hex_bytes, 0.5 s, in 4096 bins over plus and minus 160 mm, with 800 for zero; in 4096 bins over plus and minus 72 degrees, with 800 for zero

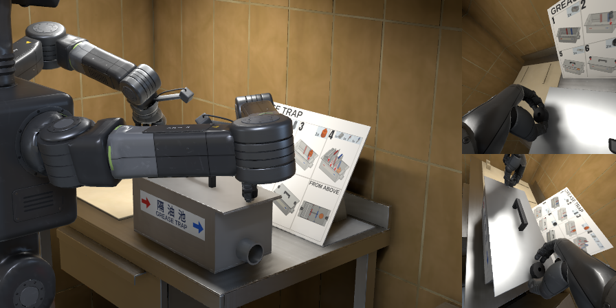R 42 545 1532, 0 100 0, 7 0 100, 42, tips 15 18 124, 24 75 125, 6 76 126, -10 40 66, -21 39 60. L -175 545 1785, 0 100 0, -8 0 -100, 24, tips 15 -27 124, 24 -66 125, 6 -67 125, -10 -43 56, -22 -42 51. Base. Camera 723, 0 29 96, 100 -1 0

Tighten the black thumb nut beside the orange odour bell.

7E47F48047FF80583FB7E80289A7EA7F47A47F48007887E88008008008078007F27F37F98008007FE81DE958227557BC7F58587E480385C7DE8027F7801800800800800800800
